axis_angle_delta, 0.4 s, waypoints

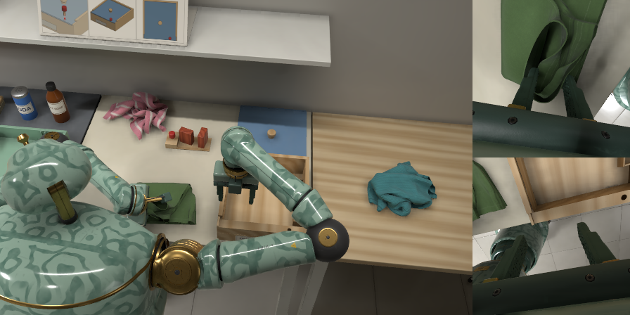R 372 -314 193, 0 0 -100, 7 -100 0, 70. L 384 -41 47, 47 6 -88, -87 -12 -47, 35. Base. Camera -340 -425 1213, 64 10 -77, 18 -98 2

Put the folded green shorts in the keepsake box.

right position: 0.0 0.0 0.0
left position: -2.4 -0.2 2.0; rotation: -0.13 0.99 -0.01 1.0
